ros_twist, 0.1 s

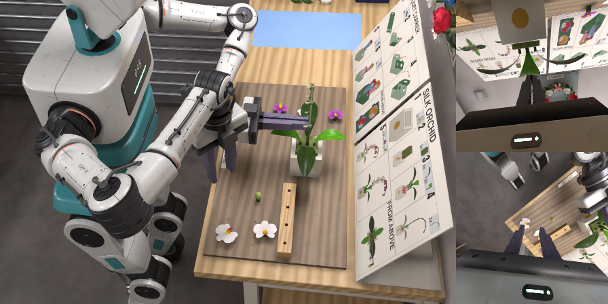R 363 -161 218, 0 0 -100, 70 71 0, 40. L 542 53 173, 100 1 0, -1 100 -1, 4. Base. Camera 549 -896 1149, -15 64 -75, 99 16 -6

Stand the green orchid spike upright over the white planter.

right_twist: {linear: {x: 0.000, y: 0.000, z: 0.000}, angular: {x: 0.00, y: 0.00, z: 0.00}}
right_gripper: {position: 0.040}
left_twist: {linear: {x: 0.000, y: 0.000, z: 0.000}, angular: {x: 0.00, y: 0.00, z: 0.00}}
left_gripper: {position: 0.000}
cmd_vel: {linear: {x: 0.000, y: 0.000}, angular: {z: 0.00}}
